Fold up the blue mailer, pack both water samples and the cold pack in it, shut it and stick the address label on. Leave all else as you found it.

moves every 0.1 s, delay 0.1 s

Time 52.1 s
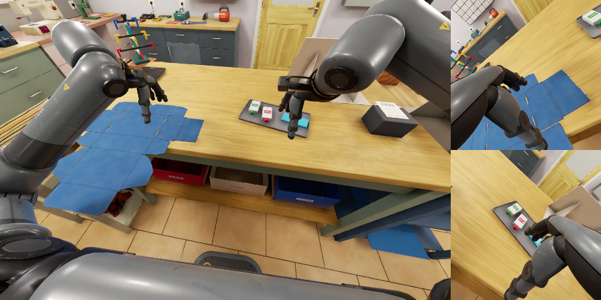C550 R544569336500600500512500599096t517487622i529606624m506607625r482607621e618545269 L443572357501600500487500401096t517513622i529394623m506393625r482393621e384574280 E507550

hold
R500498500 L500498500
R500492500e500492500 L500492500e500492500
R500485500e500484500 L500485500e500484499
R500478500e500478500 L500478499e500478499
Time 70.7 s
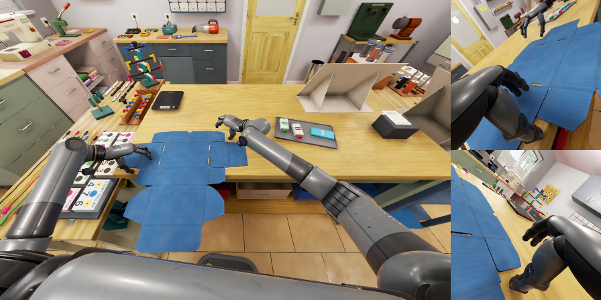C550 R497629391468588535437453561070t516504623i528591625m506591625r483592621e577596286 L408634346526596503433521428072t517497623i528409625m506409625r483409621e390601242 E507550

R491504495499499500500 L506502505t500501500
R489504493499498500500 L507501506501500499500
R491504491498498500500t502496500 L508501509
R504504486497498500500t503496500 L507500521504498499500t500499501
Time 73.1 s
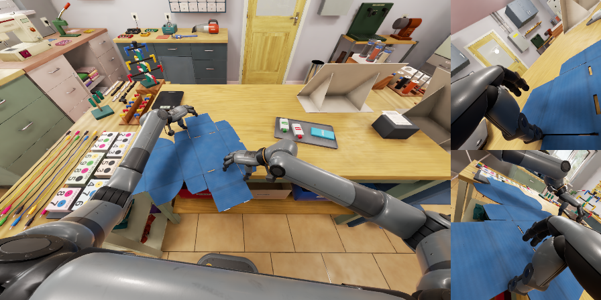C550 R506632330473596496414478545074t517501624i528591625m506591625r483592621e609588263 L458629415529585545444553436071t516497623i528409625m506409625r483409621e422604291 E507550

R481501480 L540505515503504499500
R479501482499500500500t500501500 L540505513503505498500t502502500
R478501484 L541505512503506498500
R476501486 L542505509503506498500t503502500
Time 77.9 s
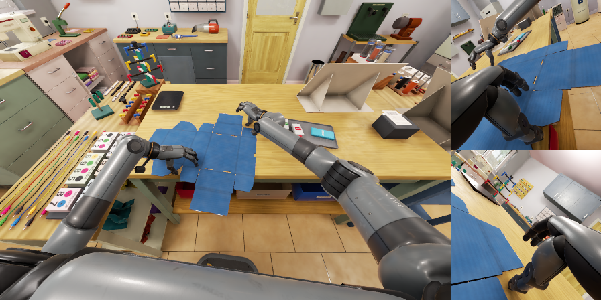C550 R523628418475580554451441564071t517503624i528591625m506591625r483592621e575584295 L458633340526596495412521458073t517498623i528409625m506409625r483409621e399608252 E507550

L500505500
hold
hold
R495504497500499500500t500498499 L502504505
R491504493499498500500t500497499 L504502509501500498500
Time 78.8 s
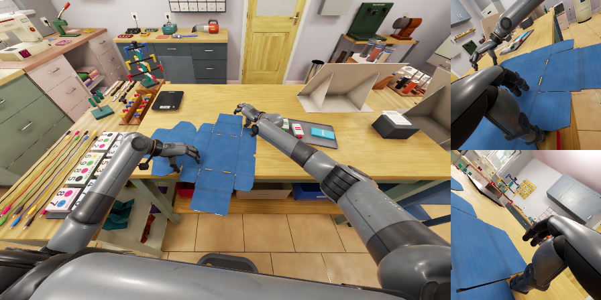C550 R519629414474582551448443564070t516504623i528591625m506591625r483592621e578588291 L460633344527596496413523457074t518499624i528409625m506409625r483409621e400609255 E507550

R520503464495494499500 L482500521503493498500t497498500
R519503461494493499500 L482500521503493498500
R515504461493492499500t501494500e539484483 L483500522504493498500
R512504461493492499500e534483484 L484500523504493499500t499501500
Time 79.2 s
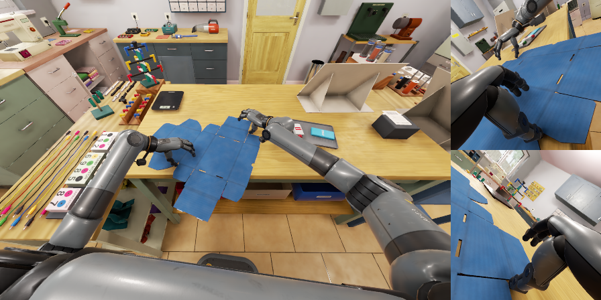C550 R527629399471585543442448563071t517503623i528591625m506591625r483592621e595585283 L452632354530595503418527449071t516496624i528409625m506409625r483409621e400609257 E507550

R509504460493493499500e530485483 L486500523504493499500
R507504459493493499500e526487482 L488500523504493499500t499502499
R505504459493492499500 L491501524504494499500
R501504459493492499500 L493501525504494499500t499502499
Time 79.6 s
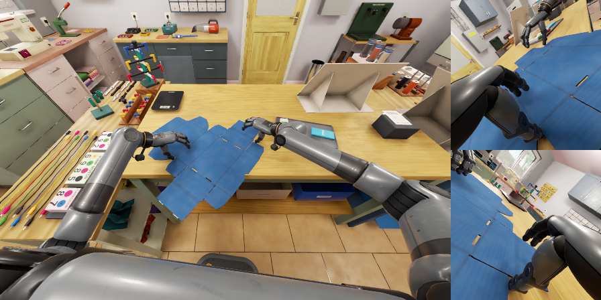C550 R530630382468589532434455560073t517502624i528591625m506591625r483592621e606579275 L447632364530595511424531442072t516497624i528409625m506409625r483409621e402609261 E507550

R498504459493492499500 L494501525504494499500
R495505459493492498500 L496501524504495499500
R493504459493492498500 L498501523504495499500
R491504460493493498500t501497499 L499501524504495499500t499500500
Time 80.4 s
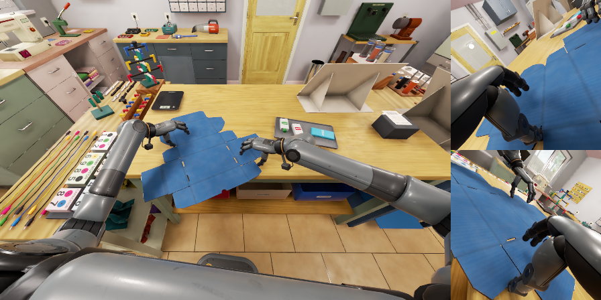C550 R525632349469595510421469552075t517499623i528591625m506591625r483592621e615574265 L445631383530592524434538436073t517499623i528409625m506409625r483409621e407609270 E507550

R479499465494494498500t501501500 L509502521505498499500
R478499467495494498500t500503501 L509502521504498499500t500498501
R476500469495495498500t499503501 L511503521504498499500
R477501471495495498500 L511502520504498499500t500498500
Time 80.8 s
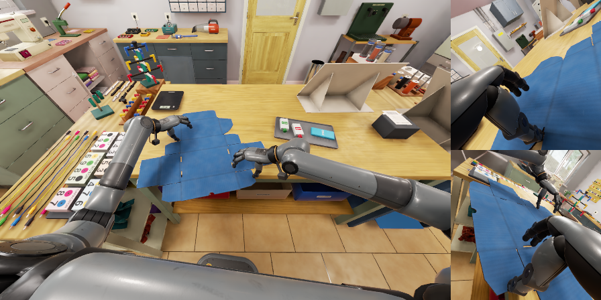C550 R516631334472596500415476547075t518500623i528591625m506591625r483592621e616573265 L448630392530590530437543435074t516499624i528409625m506409625r483409621e411608276 E507550

R489495479 L503496514503498499500
R501490489 L494491508502497499500
R505492495 L493490503
L498495500t500501500
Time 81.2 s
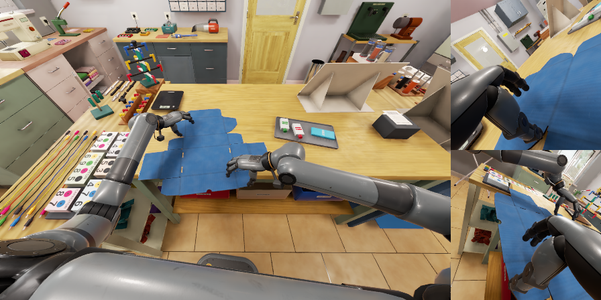C550 R512629324474596495413479544072t517502624i528591625m506591625r483592621e617572263 L449628398530589534440546435072t516497624i528409625m506409625r483409621e413607279 E507550

R500499499
hold
hold
hold
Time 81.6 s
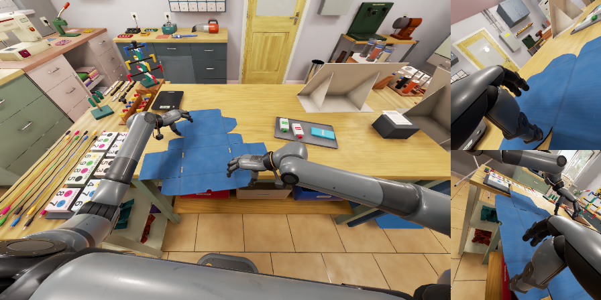C550 R512628323474596494413479544072t517502624i528591625m506591625r483592621e617572263 L449627398530589535440546435072t516498624i528409625m506409625r483409621e413607279 E507550

B495500504
B483500513
B468499526
R498498496 L497497495 B458499535
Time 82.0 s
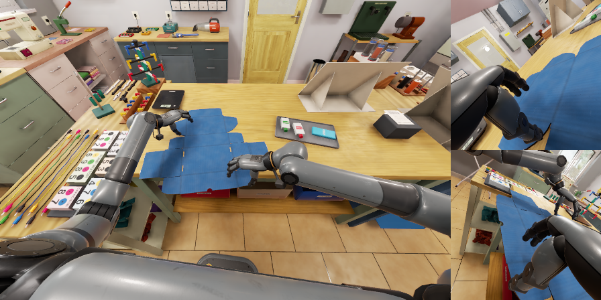C550 R512629323474596494413479544072t517502624i528591625m506591625r483592621e615572260 L449628398530589534440545434072t516498624i528409625m506409625r483409621e411607274 E507550

B458498535
B468499526
B484500511
L505504507
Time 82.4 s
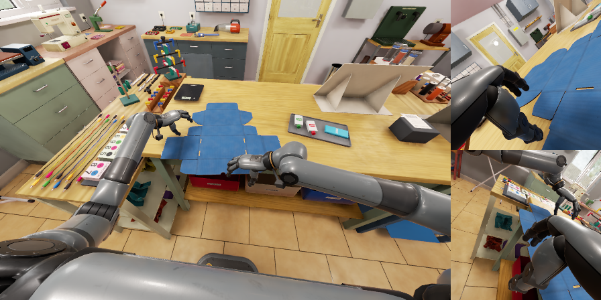C550 R512628325474597495413479544072t517502624i528591625m506591625r483592621e618573266 L449626399530588536440547435072t516498624i528409625m506409625r483409621e414607282 E507550

hold
hold
R499498497
hold
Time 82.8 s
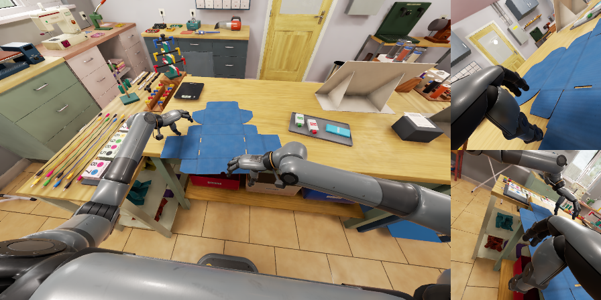C550 R512629323474596494413479544072t517502624i528591625m506591625r483592621e616572262 L449628398530589535440546435072t516498624i528409625m506409625r483409621e412607278 E507550

hold
hold
hold
hold
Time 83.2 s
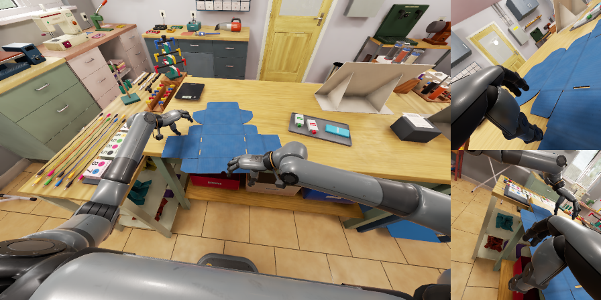C550 R512629323474596494413479544072t517502624i528591625m506591625r483592621e617572263 L449627398530589535440546435072t516498624i528409625m506409625r483409621e412607279 E507550

R509498516499509497500 L499499496495494502500
R519498534497517494500 L499499494491489503500
R523498542496521493500 L500499494489486504500
R523498542496521493500 L500500494488486504500
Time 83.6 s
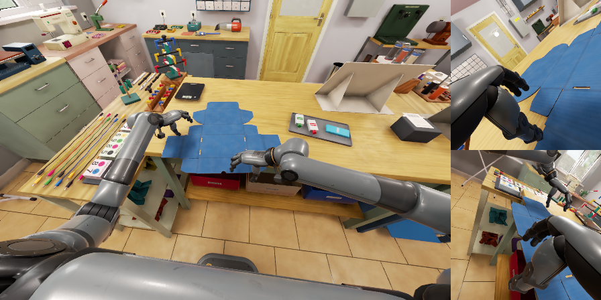C550 R517628333478598495420485558072t517502624i528591625m506591625r483592621e616573265 L448627397524592530446538425072t516498624i528409625m506409625r483409621e413608279 E507550

R523498541496521494500 L499500494489486504500
R523497541497521493500 L499499494489486504500
R523497541497521493500 L499499493489486504500
R522497541497521493500 L499499494489486504500
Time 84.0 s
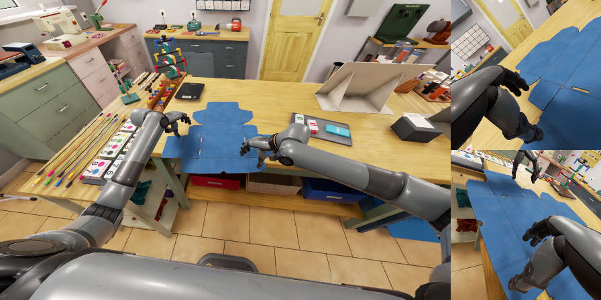C550 R528627351486599494441497581072t517502624i528591625m506591625r483592621e612574271 L448627394513598517462521410072t516498624i528409625m506409625r483409621e416609280 E507550

R523498541497521493500 L499499495489487504500
R523498542497521493500 L498499495489487504500
R523498542496520493500 L498500494489486504500
R522497541496520493500e479494525 L499500494489486504500
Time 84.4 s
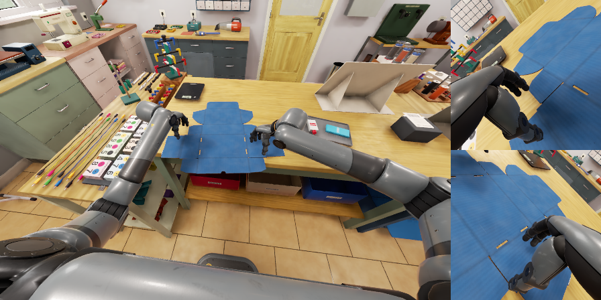C550 R538627369493599491469507595072t517502624i528591625m506591625r483592621e605574280 L446627390505600503480504402072t516498624i528409625m506409625r483409621e419608283 E507550

R522497541497521493500e476492527 L499500494488487504500
R521498538497519493500 L499500494489488504500
R513499524498512495500 L499500496493492503500
hold
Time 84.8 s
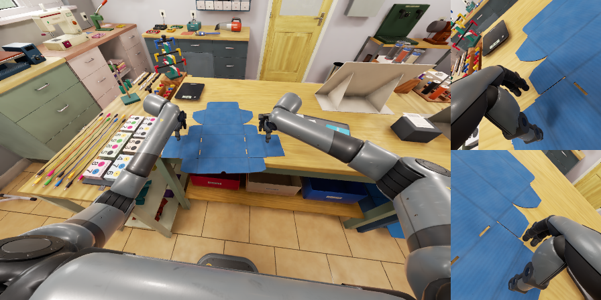C550 R546626384499599486496514599072t517502624i528591625m506591625r483592621e597572288 L446627388501599489498489401072t516498624i528409625m506409625r483409621e421606287 E507550

hold
hold
L500499500
L500500501
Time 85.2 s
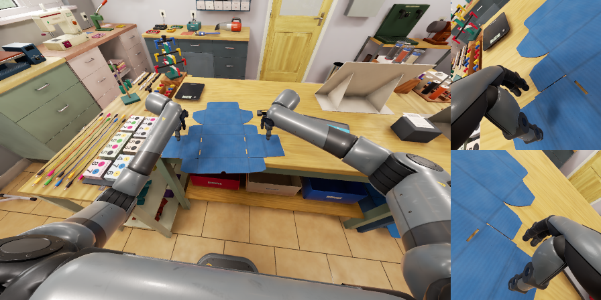C550 R547626386500599486500514599072t517502624i528591625m506591625r483592621e595571290 L446627387500599486501486401072t516498624i528409625m506409625r483409621e422606288 E507550

R501501501 L500500502
R501501500
hold
hold
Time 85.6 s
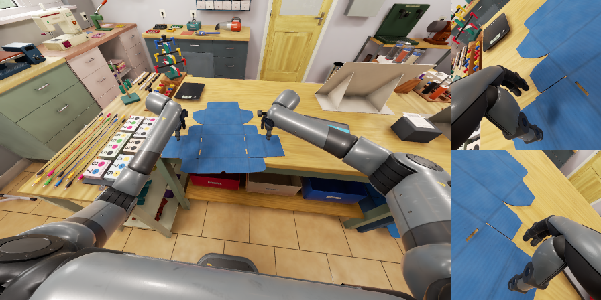C550 R548626386500599486499514599072t517502624i528591625m506591625r483592621e596571289 L446627388500599486500486401072t516498624i528409625m506409625r483409621e422606288 E507550

hold
R498509502 L499510499
R497517504 L498518499
R497516503 L499517499
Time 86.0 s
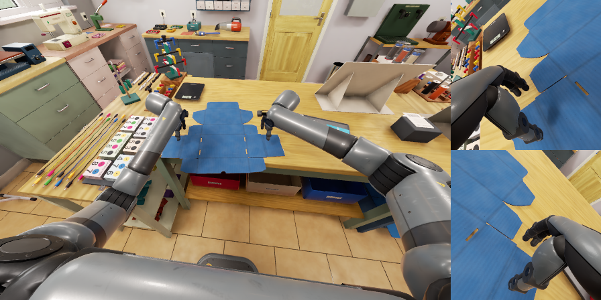C550 R548627386500599486500514599072t517502624i528591625m506591625r483592621e595572290 L446628388500599486500486401072t516498624i528409625m506409625r483409621e422606288 E507550

R499510501 L500510500
R500507499 L500507499
R501505499 L500506499
R500503500
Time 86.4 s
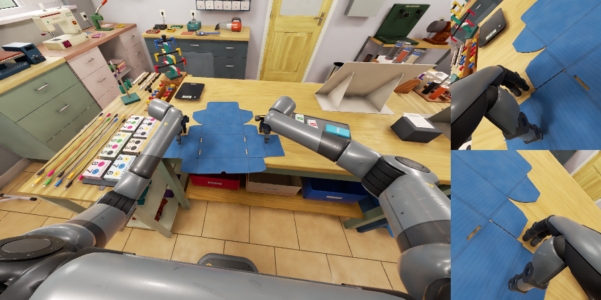C550 R547633387500599486499514599072t517502624i528591625m506591625r483592621e593575290 L445634388500599487501487401072t516498624i528409625m506409625r483409621e422607286 E507550

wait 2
R500501501i500501500
hold
Ri500501499
hold
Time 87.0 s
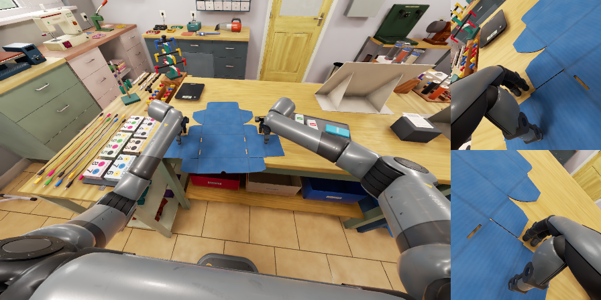C550 R547633387500599486499514599072t517502624i528591625m506591625r483592621e593575290 L445634388500599488501488401072t516498624i528409625m506409624r483409621e422608286 E507550

R500501502 Li500500499
hold
R500501501
Rm500501500 Lm500499501
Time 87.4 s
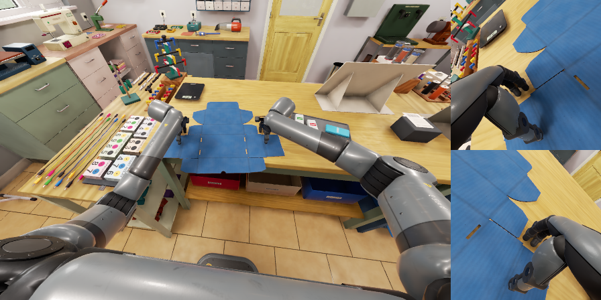C550 R547633387500599486499514599072t517502624i528591624m506591624r483592621e593575290 L445634388500599488501488401072t516498624i528409624m506409624r483409621e422608286 E507550

hold
R499501498 L501504497i500500501
R497502494500499500500m500501500 L504503492
R502503487500500500500i500500501 L510503490
R512503479500503500500 L518503491498503500500
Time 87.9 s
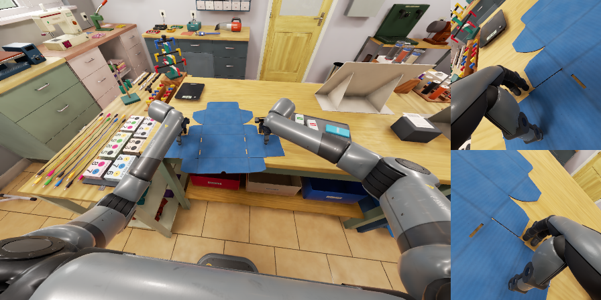C550 R547634384500599487499513599074t517502624i528592624m506592624r483592621e595575288 L447634385500599488501488401074t516498624i528409625m506407624r483409621e422609284 E507550

R521502474499506500500m500500501 L523503492498506499500
R525503473499507500500i500498500 L526503493498507499500m500501501
R526503474499506500500i500498500m500499500 L526503494498507500500m500501501
R525503474499506500500i500498500e523495477 L525503494499506500500
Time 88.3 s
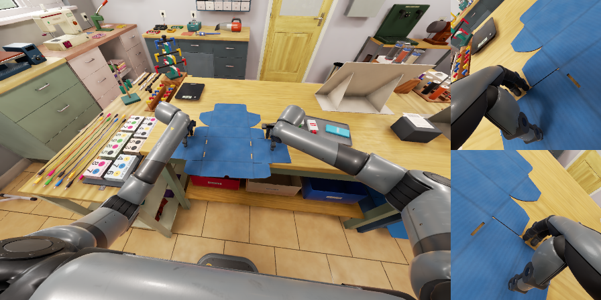C550 R556634374499599488508512599073t517502624i528591625m506593625r483592621e605576279 L457634383498599487492487401073t516498624i528409625m506409625r483409621e424610285 E507550

R520502478498505500500i500499500e518493482 L522503494499505500500
R514502484 L517503495
R507502491 L511503497
hold
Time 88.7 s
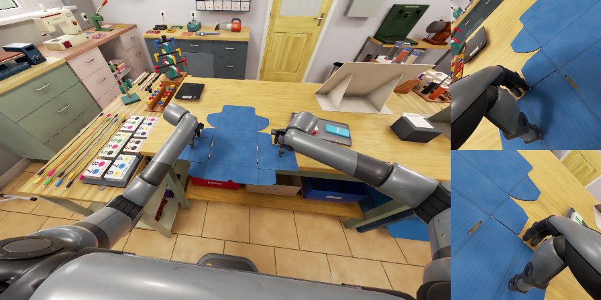C550 R562634367498599487512513598073t517502624i528591625m506591624r483592621e611574272 L463634381498599488488488401072t516498624i528409625m506409625r483409621e426610285 E507550

Lm500499500
hold
Ri500499500
R498502500i500499500 L500503500
R494503500499502500500i500499500 L497503500499502499500
R492503499500501500500i500500501 L496503500
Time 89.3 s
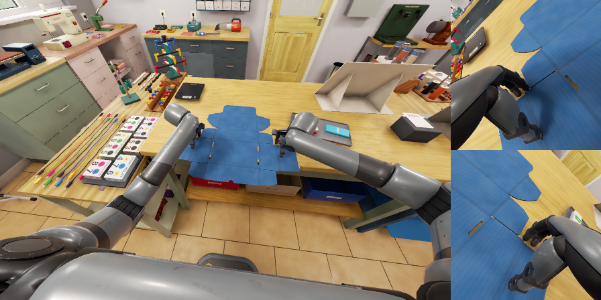C550 R562634366498599487513514598072t517502624i528591625m506591624r483592621e611574273 L463634381498599488488488402072t516498624i528409625m506409625r483409621e426610284 E507550

R493503498499498500500i500501500 L496503500498499500500m500498500
R498503500 L499502498
R504503503i500499500 L503503495499498500500
R506503504499499500500 L504503494
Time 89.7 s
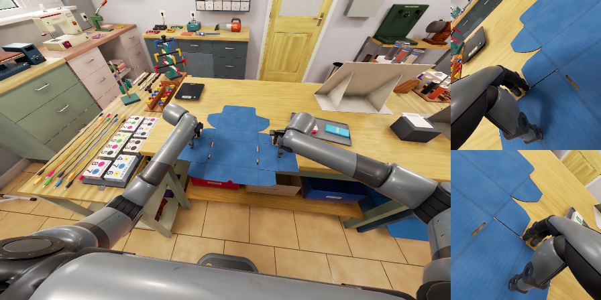C550 R560634366498599487512513598073t517502624i528592625m506591624r483592621e611574273 L463634381498599487488487402073t516498624i528409625m506408625r483409621e426610284 E507550

R505503502m500501500
Ri500502500
Lm500502501
R501503500 L502502500m500503501
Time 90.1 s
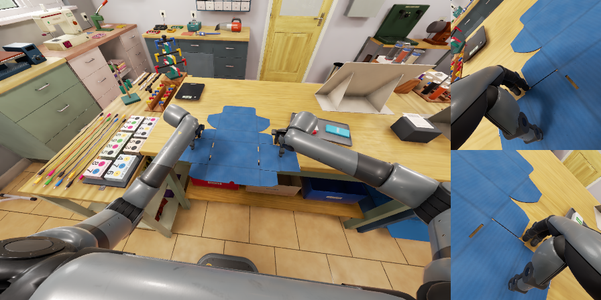C550 R562634367498599487511513599072t517502624i527590625m506591624r483592621e611574273 L464634379499599488489488401074t516498624i528409625m506406624r483409621e426611283 E507550

R502494502499503501500t500503500i500497500m500495500r500495500 L503494499499501500500t500496500i500505500m500506500r500505500
R503478505499507504500 L504480497499503500500t500491500i499510500m500511500r501510500
R503470509499513508500m500495500r500495500 L508473493502508501500t500497500i500499500m500502500r500505500
R503477510498518512500t500503500i500496500m500496500r500496500 L514480486504514502500t501491500i500504500m500502500r500504500
